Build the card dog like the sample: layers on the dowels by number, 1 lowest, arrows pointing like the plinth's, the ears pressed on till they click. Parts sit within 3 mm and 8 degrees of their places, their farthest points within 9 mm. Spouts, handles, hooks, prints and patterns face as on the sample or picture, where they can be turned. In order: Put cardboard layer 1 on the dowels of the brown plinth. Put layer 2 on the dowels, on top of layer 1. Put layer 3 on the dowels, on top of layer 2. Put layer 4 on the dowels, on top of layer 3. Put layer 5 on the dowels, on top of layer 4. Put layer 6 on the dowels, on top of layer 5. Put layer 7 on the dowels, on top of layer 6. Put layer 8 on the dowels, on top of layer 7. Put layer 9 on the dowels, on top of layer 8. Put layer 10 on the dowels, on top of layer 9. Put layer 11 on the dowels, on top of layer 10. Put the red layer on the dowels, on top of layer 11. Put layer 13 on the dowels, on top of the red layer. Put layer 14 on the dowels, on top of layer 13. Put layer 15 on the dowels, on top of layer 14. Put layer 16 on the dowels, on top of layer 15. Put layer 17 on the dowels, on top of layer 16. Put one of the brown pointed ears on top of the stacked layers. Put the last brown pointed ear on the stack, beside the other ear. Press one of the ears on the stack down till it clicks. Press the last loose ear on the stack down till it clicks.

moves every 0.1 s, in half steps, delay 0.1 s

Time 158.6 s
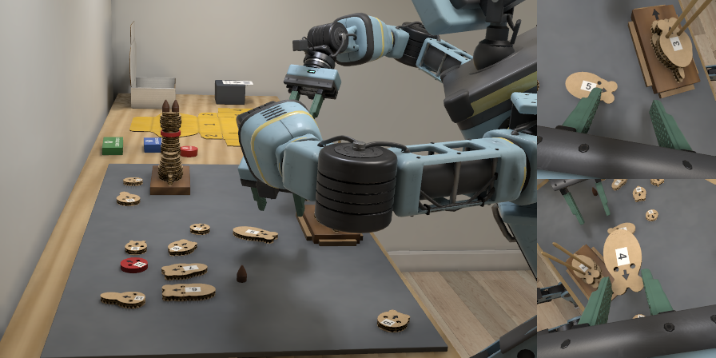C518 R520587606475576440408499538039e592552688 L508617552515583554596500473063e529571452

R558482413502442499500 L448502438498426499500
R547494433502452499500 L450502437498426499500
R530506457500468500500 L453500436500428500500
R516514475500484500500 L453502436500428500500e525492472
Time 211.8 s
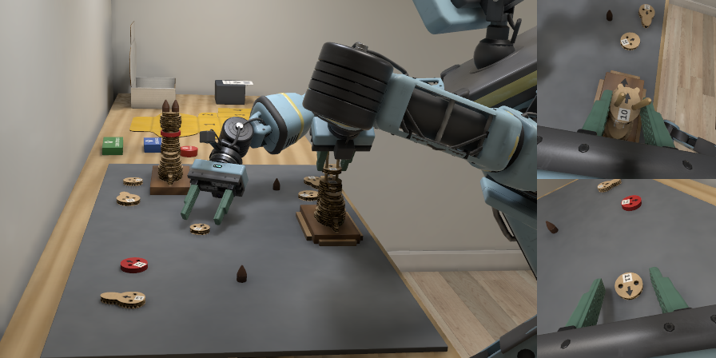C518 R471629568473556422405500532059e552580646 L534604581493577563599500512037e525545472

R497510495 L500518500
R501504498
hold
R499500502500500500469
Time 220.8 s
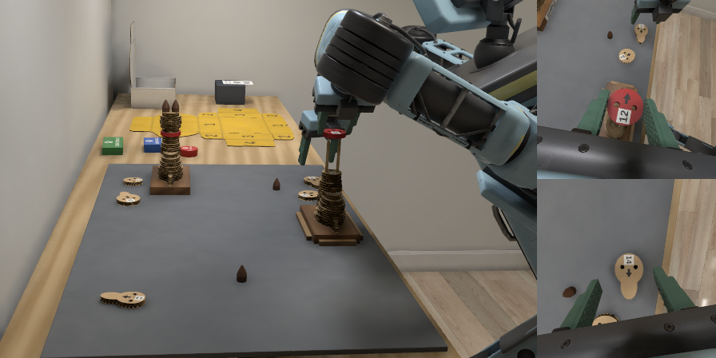C518 R533621653488595529591499541068e594554690 L534584581492578562599500513044e530534471

R501506502500502500500
hold
hold
L500508500
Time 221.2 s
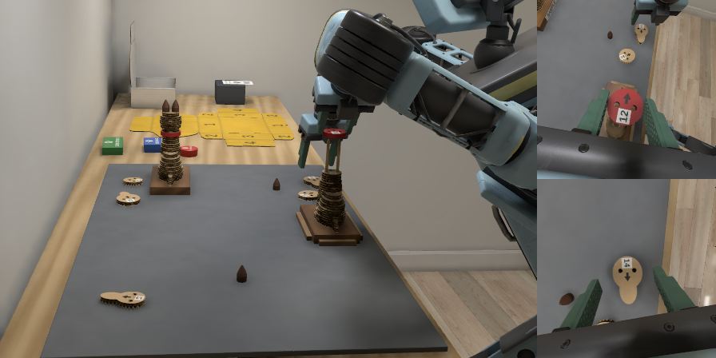C518 R533623654489595529592500538068e594554690 L533584581492578563599500513044e530534471

L500516500
L500518500
L500514500
L501510498
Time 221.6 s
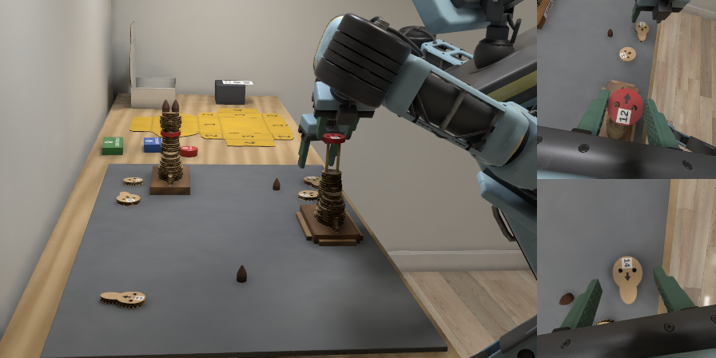C518 R533623654488595529592499539068e594554690 L533587581492578563599500512044e530535471

L500506500
hold
hold
L498514501
L498528501
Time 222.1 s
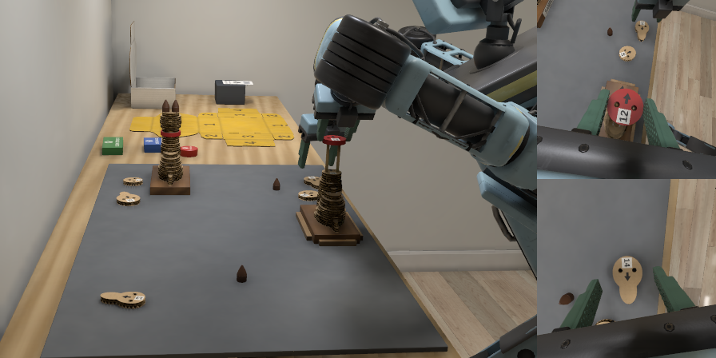C518 R533623654488595529592500539068e594554690 L534587581492578563599500513044e529536471

L498546499
L498556499e490516505
L499554502
L499544502
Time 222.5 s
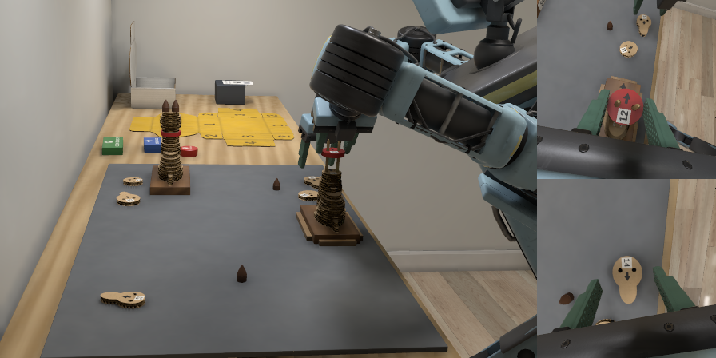C518 R533623654488595529592500539068e594554690 L534595581492577563599500512044e528539471

L498534499
L498526499
L499516502
hold
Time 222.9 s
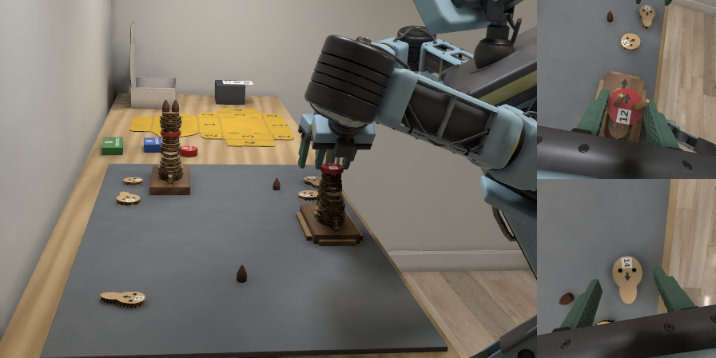C518 R533623654488595529592500539068e594554690 L534602581492577563599500513044e526542472

hold
L500504500500500500519
L498500499
L499488489
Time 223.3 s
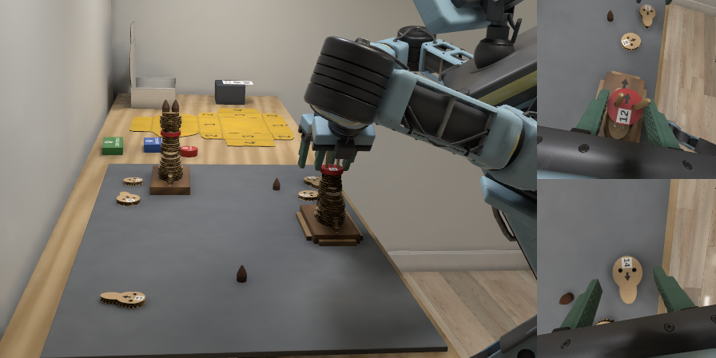C518 R533623654488595529592500539068e594554690 L534603581492577563599500513052e526542472

L497476474498498499500
L476478447496488499500e522488448
L450488424496478499500e530496428
R498500499 L425504409494468498500e532508420
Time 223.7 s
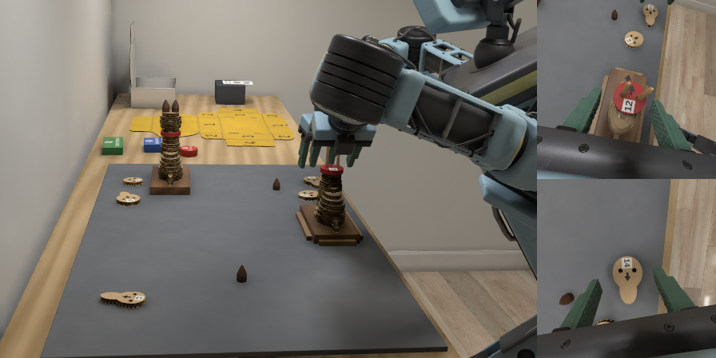C518 R533623654488595529592500539068e594554690 L531599575490578561599500516063e529541466

L407518399490462497496e533516426
L399524399490458497500e530522434
L399526399490456497500e528524442
L399526399493456496500e527520452
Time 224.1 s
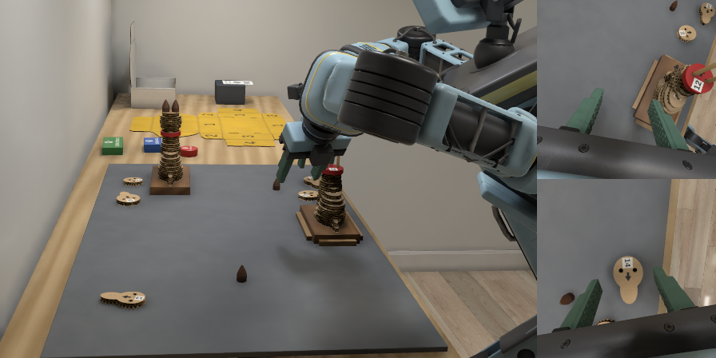C518 R533623654488595529592500539068e594554690 L513602554476582552591500542059e536544450

L399526397493456496500
L399526397493456496500
L401528397493456494500
L401526397493456494500e508512486
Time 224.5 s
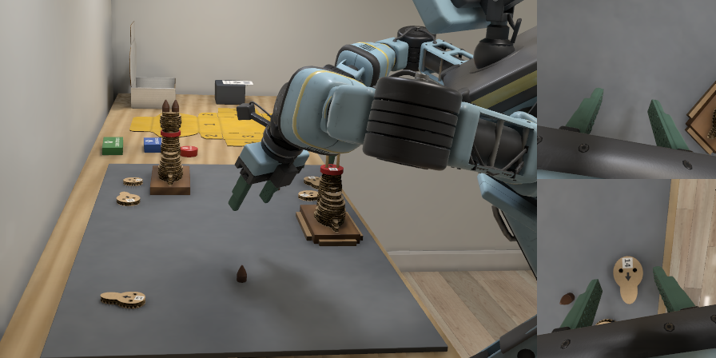C518 R533622654488595529592500539068e594554690 L491608531464585538572500569059e541549440

L401526397495456494500e504508493
L403526398495456496500e498508499
L405528398495456494500
L411526406497460495500
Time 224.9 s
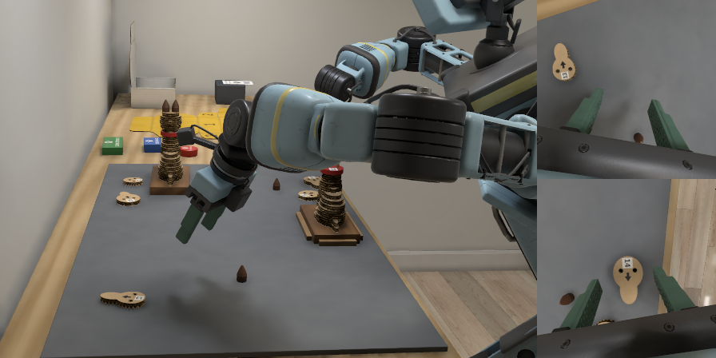C518 R533623654488595529592500539068e594554690 L470614508458588522546500589059e542552438

L422530418497466495500
L445532448499478498500
L470530476498488499500
L487518494
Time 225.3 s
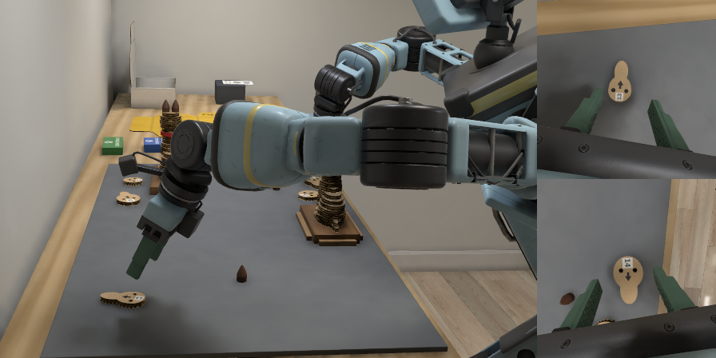C518 R533623654488595529592500539068e594554690 L454621491458590510523499597059e539556441

hold
hold
hold
hold
L498516501
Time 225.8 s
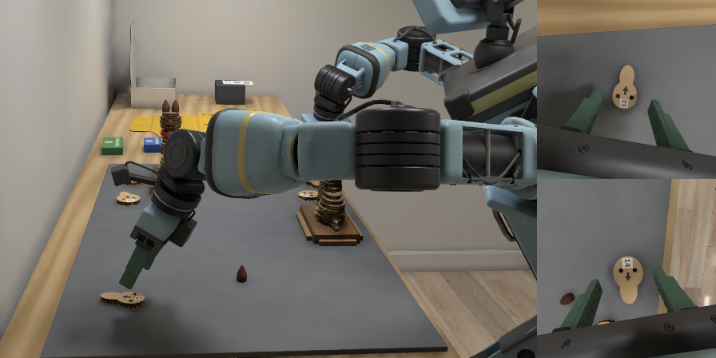C518 R533623654488595529592500539068e594554690 L453623490458590509521500598059e537557442

L493532502500498500500e493504508
L491540502
L491536503
L494530500
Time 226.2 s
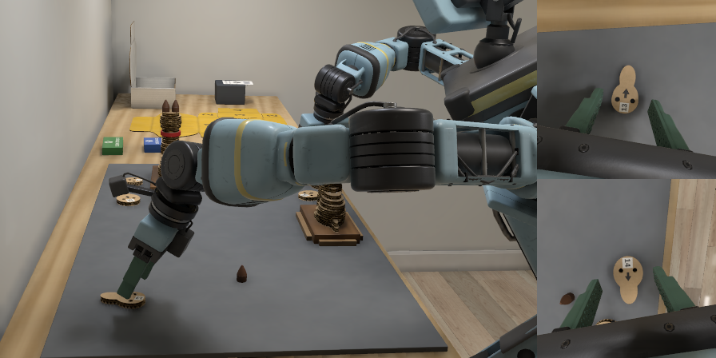C518 R533622654488595529592500539068e594554690 L452628490458590508520500598059e536558443

L496520501
L498512501
hold
hold
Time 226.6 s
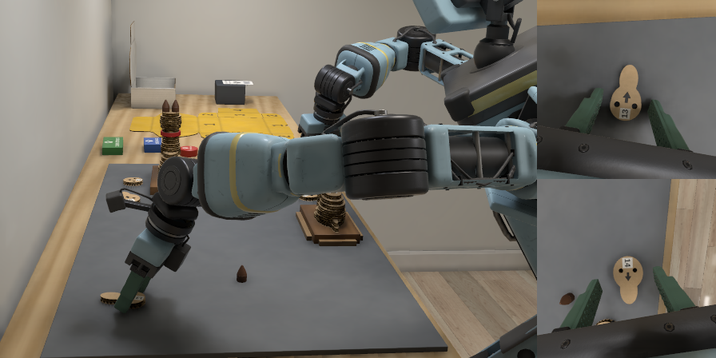C518 R533623654488595529592499539068e594554690 L451633490458590508520500598059e535560445

L500498500499500502469
hold
hold
hold
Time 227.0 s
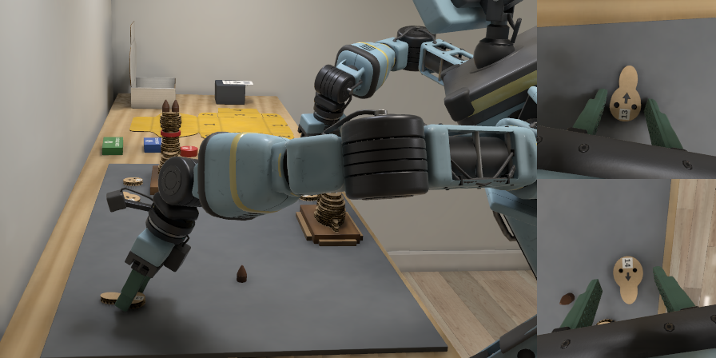C518 R533623654488595529592500539068e594554690 L450633490457590508520501598042e535560445

hold
hold
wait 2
L503486503
L511468512500504500500
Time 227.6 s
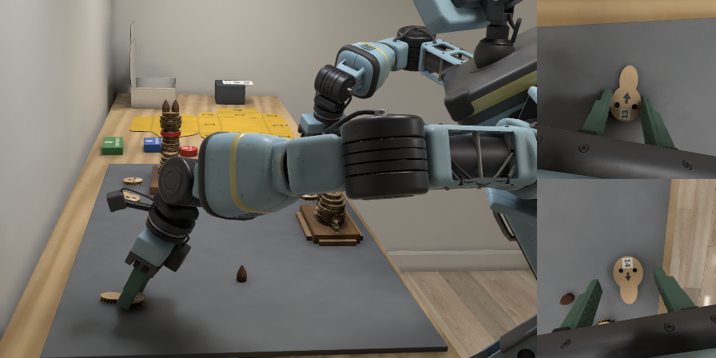C518 R533623654488595529592499539068e594554690 L451633490457590508520501598037e535560445

L529452534500514500500
L549446559500524500500
L566442578500532500500e512466495
L577440592501536498500
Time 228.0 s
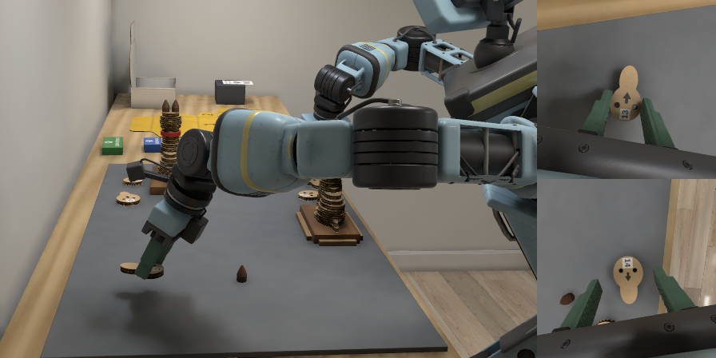C518 R533623654488595529592499539068e594554690 L458622500458590513532501595037e537556443

L583440598501540498500
L585440599500542500500
L588442597500542500500e500468513
L588444597501542498500e496466522
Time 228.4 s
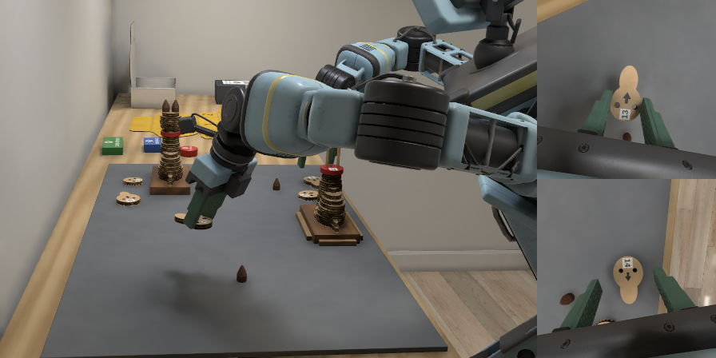C518 R533622654488595529592499539068e594554690 L476609521464590525559501581037e538550443

L590444598501544498500e491468529
L590446598500544500500
L592448597500544500500e480486540
L594452597501544498500
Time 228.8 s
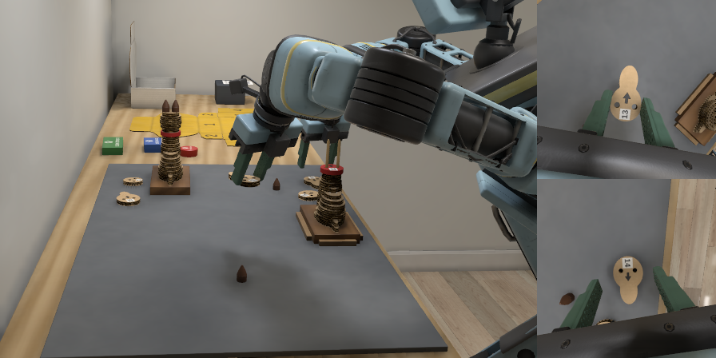C518 R533623654489595529592499539068e594554690 L495597542474590535582501558037e537543449

L594456597502542499500
L594458597502542501500
L595462595500542500500e482468574
L594466591501540498500e485470577
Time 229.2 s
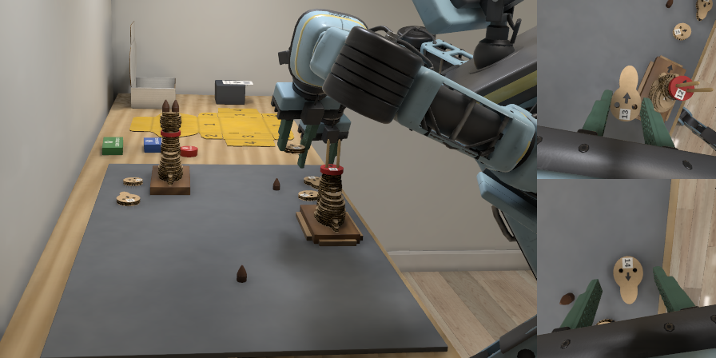C518 R533622654489595529592499539068e594554690 L516587563486590542596501529037e532538462

L581476577501534498500e489478570
L563488561500526500500
L540502539500518500500
L521514521500510500500
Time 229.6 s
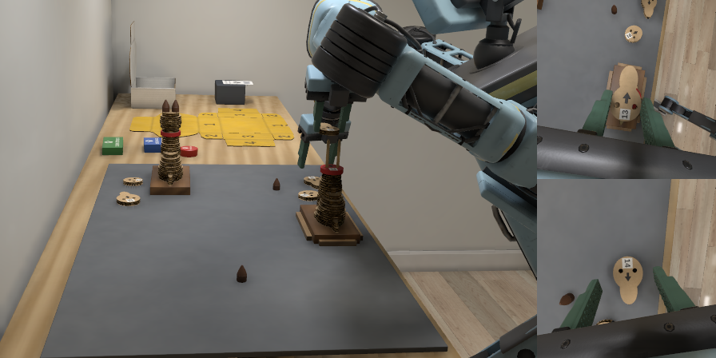C518 R533623654489595529592499539068e594554690 L532583579497590544600501506037e529533477

L508512509
hold
hold
L499508498
L499516498
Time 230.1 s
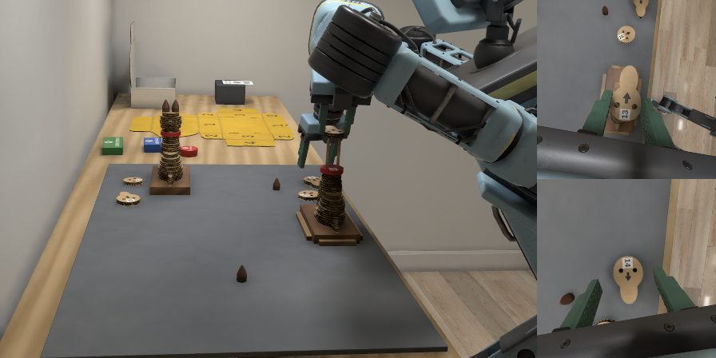C518 R533622654488595529592500539068e594554690 L534585581498590544600501503037e528534480

L501518498
L500514500
L500508500
L500504500500500500500
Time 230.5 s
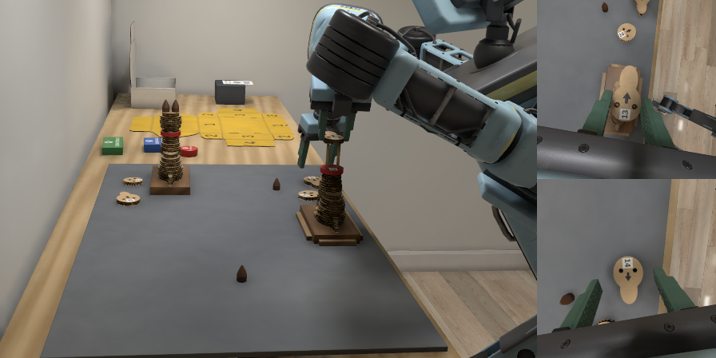C518 R533622654488595529592500539068e594554690 L534588581498590544600501503037e528535480

hold
hold
R499516504 L498520499
R498532506 L498538499
R496540507 L498552499
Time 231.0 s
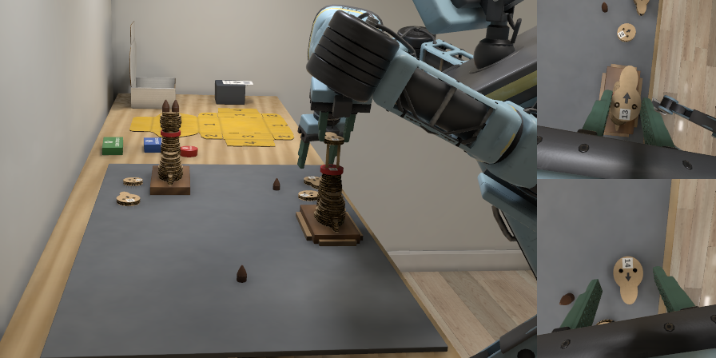C518 R533624654488595529592500539068e594555690 L534589581498590544600501503037e527536480

R494538505 L500556500
R497530503 L500548500
R499522504 L498536499e496508505
L498520499
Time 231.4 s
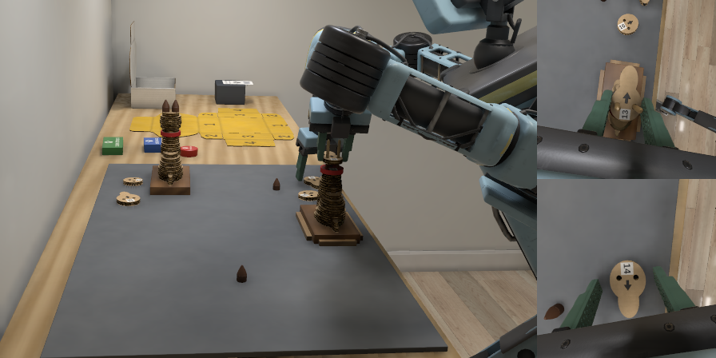C518 R533632655489595529592499539068e593558690 L534599581498590544600500503037e525540481

hold
hold
R500500500500498500469
Re499492498 L500506500
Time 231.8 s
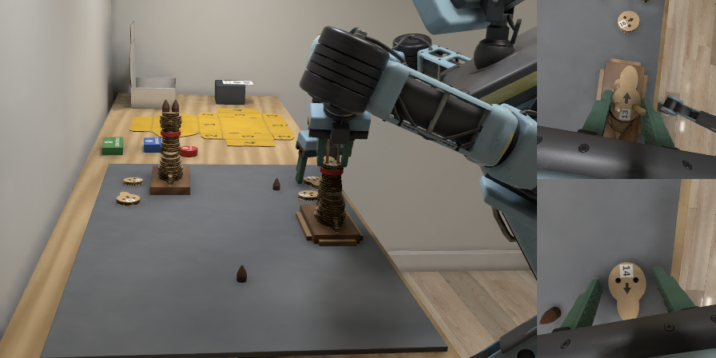C518 R533633655488595529592499539068e593559690 L534601581498590544600501503037e525540481

hold
R498500499
hold
hold
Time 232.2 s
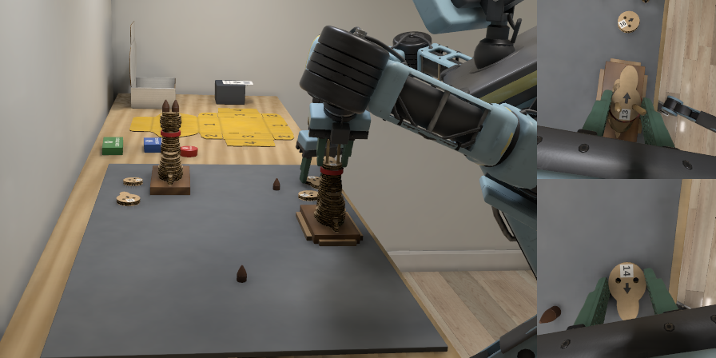C518 R533633655488595529592499539045e593558690 L534601581498590545600501503037e525540481

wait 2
L500504500500500500519
R500498500 L498500499
R499486498500498500500 L498486491
R498470493500492500500 L497476476498498499514
R499456477500472500500 L485480445492492500500
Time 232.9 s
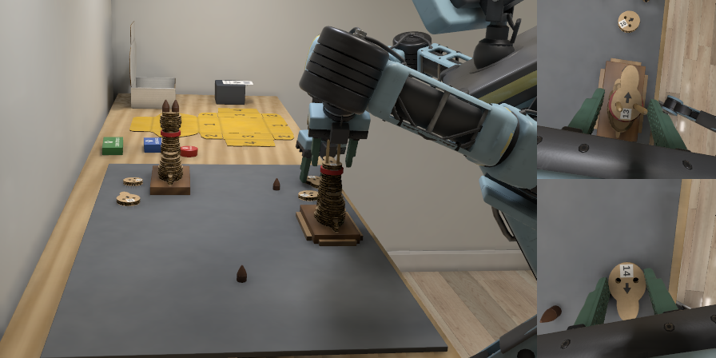C518 R532632655488595529592499540045e593558690 L534600580498590544600501503056e525540480

R498450460500452500500 L469490415488484498500
R495450448500436500500 L458500391484478497500e527496416
R493450441500428500500 L450506376482474497500e533502412
R496452438500426500500 L448508376482474497500e535512412
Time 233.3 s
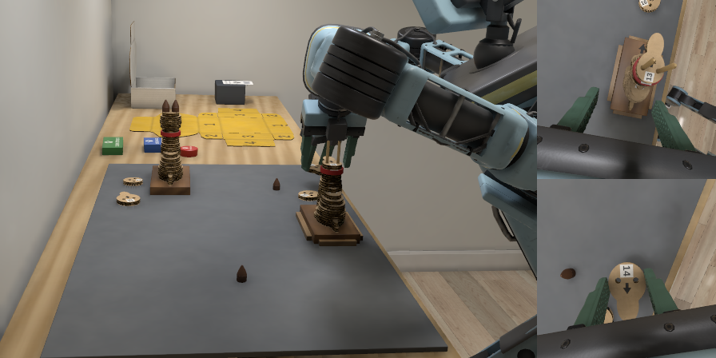C518 R532622648480595523574499567045e594554690 L528597563495593537599500514070e530539466

R496452438500426500500 L451508385485478495500e534518422
R498454439499426498500 L465504416489486497500e522528442
R498454439500426500500 L476502447e512530462
R500456437500426500500 L489502476e505518483
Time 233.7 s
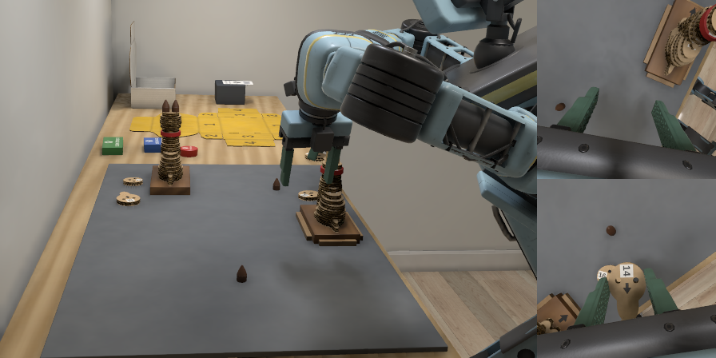C518 R531611634471595509527499596045e595550689 L518599539493596526596499529070e536543450

R500456437500426500500 L496502493
R502458438498426499500e489482488
R502458438498426499500e485484487 L500500500500498500500
R503458436499428502500e477490485
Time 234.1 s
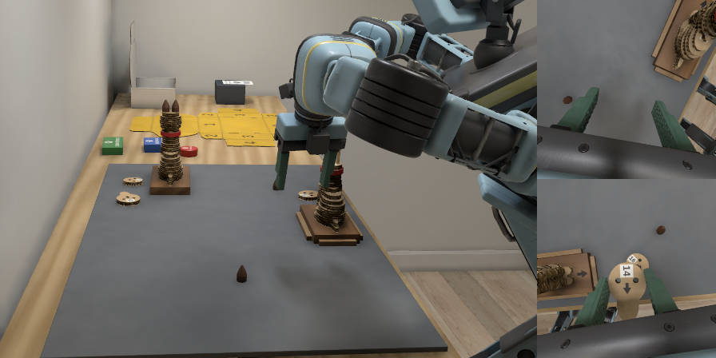C518 R531601621471595492472500596045e593546687 L517599536493596525595500530070e537545447

R504460437499428502500e472492481
R507462435500426500500e467492478
R507466435498426499500e461496471
R505466435498426499500e456494466
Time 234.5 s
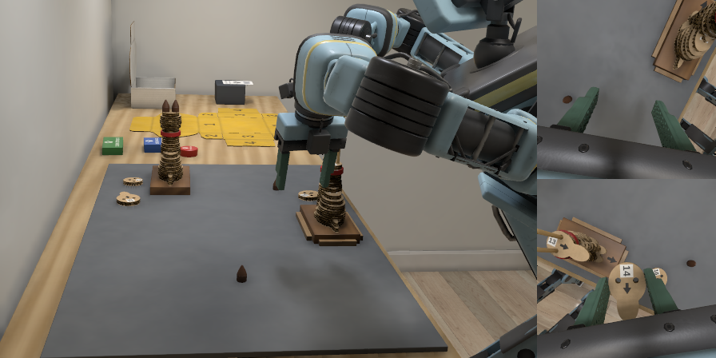C518 R532593607479595477426500567045e587544682 L517599536492596525595500530070e537545447

R507468435500426500500
R508472433500426500500
R509478434500426500500
R508484438500430500500
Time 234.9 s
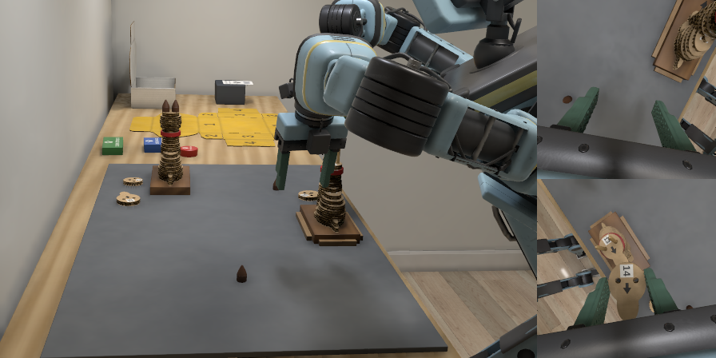C518 R533586592495595469402501518045e576543674 L517599536492596525595500530070e537545447

R507490443500438500500
R505502462500458500500e469502464
R504514480499478502500
R502512494499492502500
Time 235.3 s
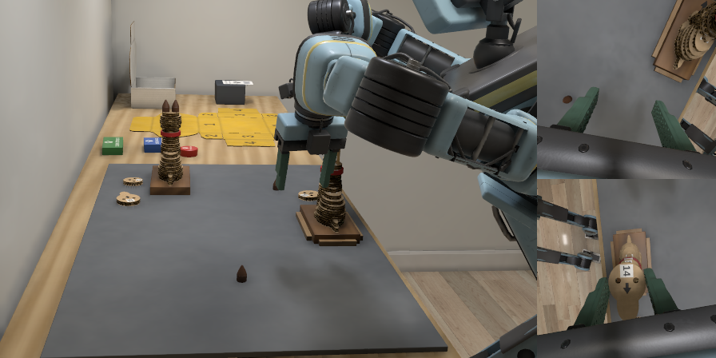C518 R535584581509595471403501474045e566544663 L517599536492596525595500530070e537545447

hold
R500500500500500500500
R500500500
R500502500
R499508502
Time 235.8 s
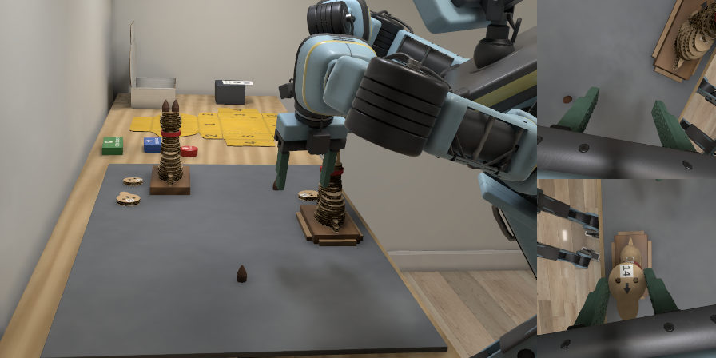C518 R535585580510595471405500470045e565545663 L517599536492596525595500530070e537545447

R499514502
R500516500
R500514500
R500508500
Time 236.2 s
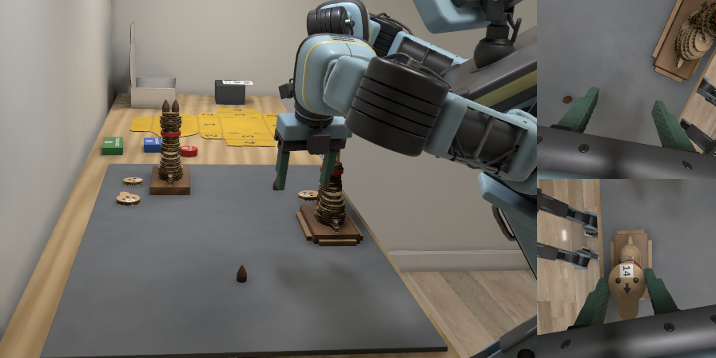C518 R535588580510595471405500470045e565546663 L517599536492596525595500530070e537545447

hold
hold
R500518500
R500532500
R498542499
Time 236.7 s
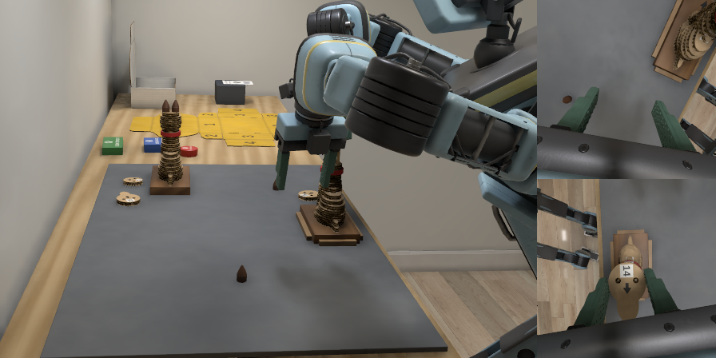C518 R535589580510595471405500470045e565547664 L517599536492596525595500530070e537545447

R500546500
R500540500
R500528500
R500516500
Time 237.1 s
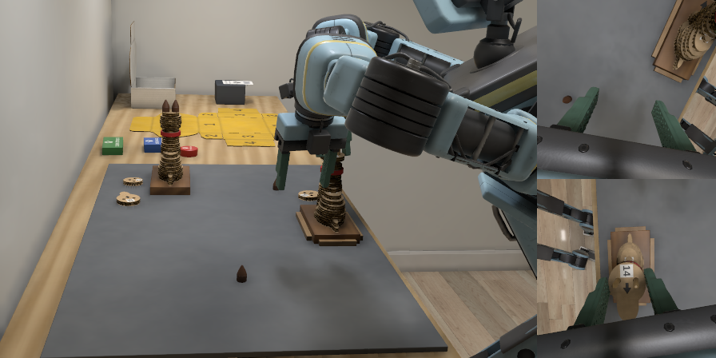C518 R535597580510595470405501470045e564551664 L517599536492596525595500530070e537545447

hold
hold
R500504500500500500519
R500500500
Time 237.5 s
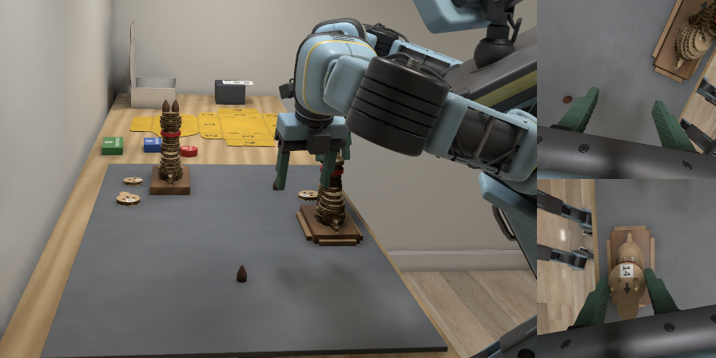C518 R535599580510595470405500470045e564552665 L517599536492596525595500530070e537545447

R496488505e504486499
R493474517502500501506
R483478541
R472488567504500501500
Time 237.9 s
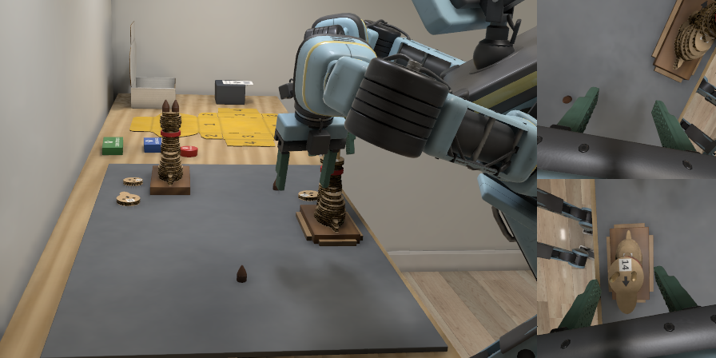C518 R534596582510595471405501470070e565550665 L517599536492596525595499530070e537545447

R456502591504500501500
R446512605506498502500
R444518604506500502500
R449516593e518512522
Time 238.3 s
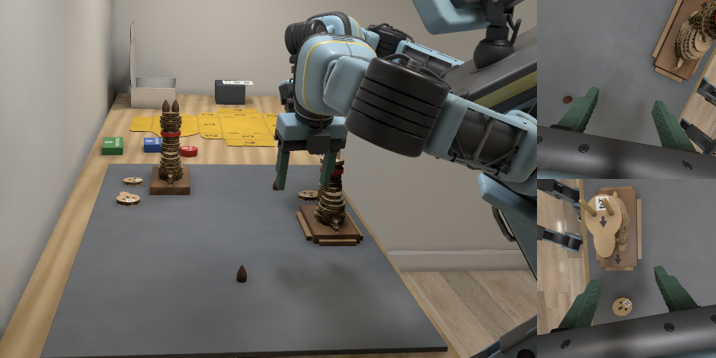C518 R524597603509596474405501470070e570553672 L517599536492596525595500530070e537545447

R462512570e512506514
R476506545502500501500
R488504519
hold
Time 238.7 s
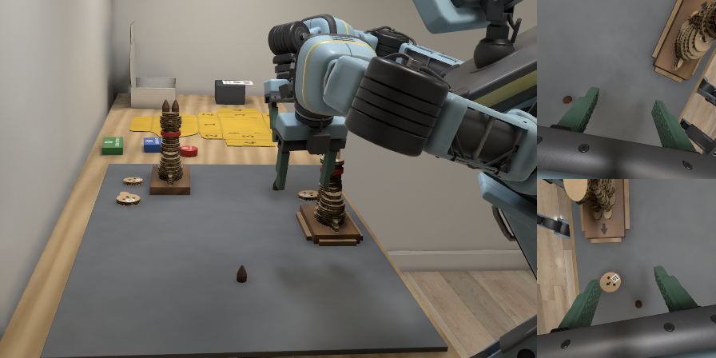C518 R517599616509596475405501470070e573555676 L517599536492596525595500530070e537545447

hold
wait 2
B500500501
B500498507
B500496517
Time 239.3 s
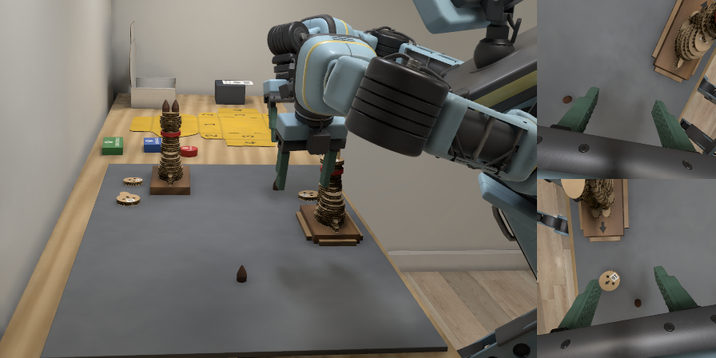C518 R517599616508597475405501470070e573555676 L517599536492596525595500531070e537545447

B501493530
B501491542
B501489553
B502487561
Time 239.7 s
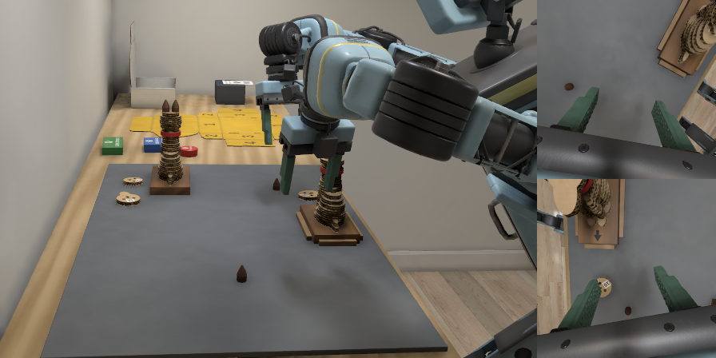C518 R512599609510597476407501462070e563555673 L519599529490596524592500538070e546545442

B502485568
B502484573
B502484576
B503484576
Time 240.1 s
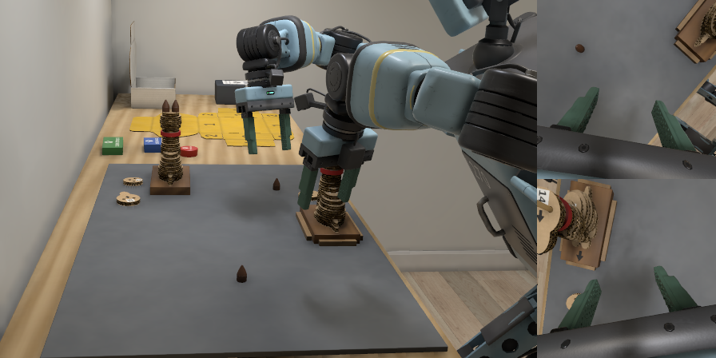C518 R503599589515597479417501444070e540555662 L526599513486596522583500556070e570545433

B502484574
B502485571
B502486565
B502488557
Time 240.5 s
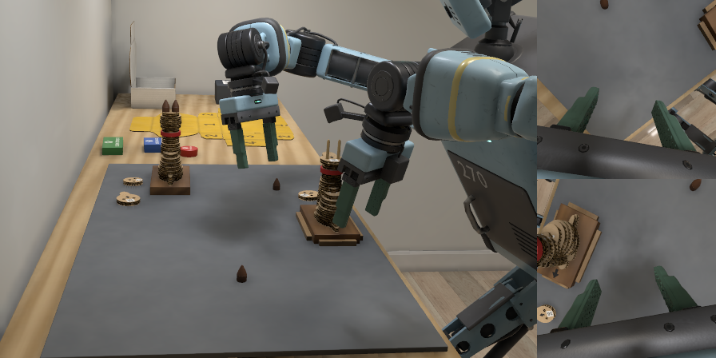C518 R498599566520597483432501427070e518555645 L537599496481596518568500573070e599545428

B501490547
B501492536
B500495524
B500497512
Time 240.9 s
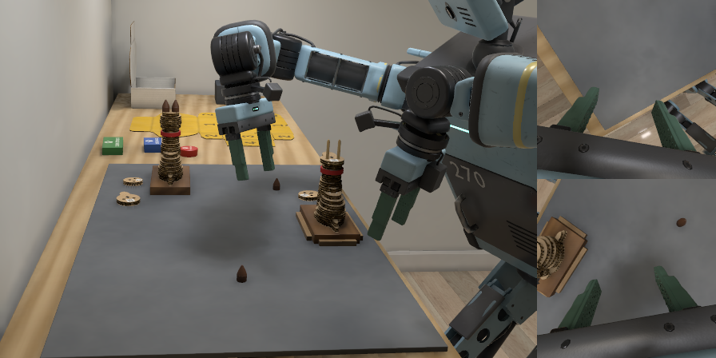C518 R498599550522597486443501418070e505555631 L547599487478596515557500582070e617545429

hold
hold
hold
hold
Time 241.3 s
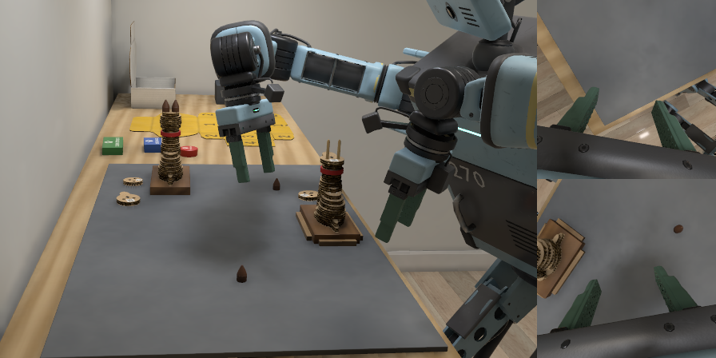C518 R498599548522597486445501417070e504555630 L548599486478596515555500584070e620545429

R486502512500502500500
R465506527502504501500
R437514550501510502500
R413522566503516505500
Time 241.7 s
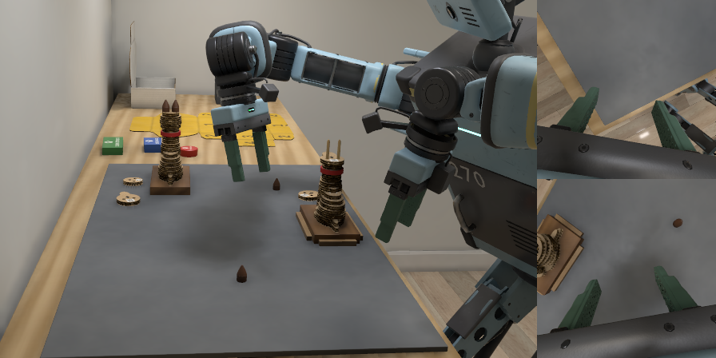C518 R494599551522597486444501417070e504556631 L548599486478596515555500584070e620545429

R397528578505520506500
R392530580505522506500e505512531
R392530582507526506500e507506525
R393530585507528506500
